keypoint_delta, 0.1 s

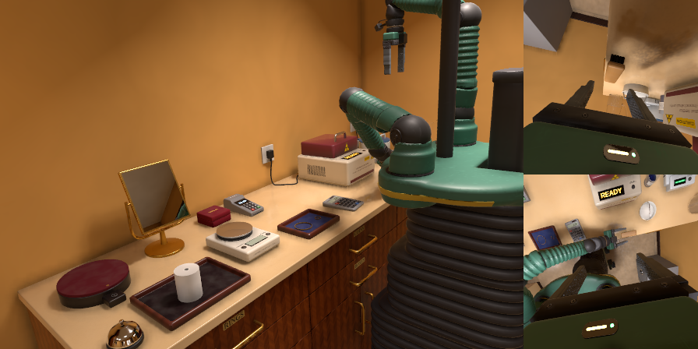R 528 88 1636, 0 100 0, 68 0 73, 110. L 591 536 1711, 58 56 59, -71 0 70, 72. Base. Camera 1492, -2 28 96, 100 9 0

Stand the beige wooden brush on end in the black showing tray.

R500500500 L506518506500499500500499500
